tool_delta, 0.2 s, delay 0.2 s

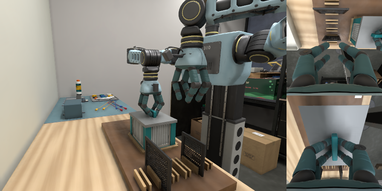R 33 171 592, 2 100 0, 91 -2 41, 7, tips 19 -11 130, 19 13 130, -19 13 130, -19 -11 130. L 133 73 421, 0 100 0, -41 0 91, 22, tips 19 19 131, 19 -19 131, -19 -19 131, -19 19 131. Base. Camera 1174, 0 17 99, 100 0 0

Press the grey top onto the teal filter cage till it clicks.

R500500502500500500493t500523487i500465476m500465477r500535475 L500500500500500500501t500500500i500500500m500500500r500500500 B500500500
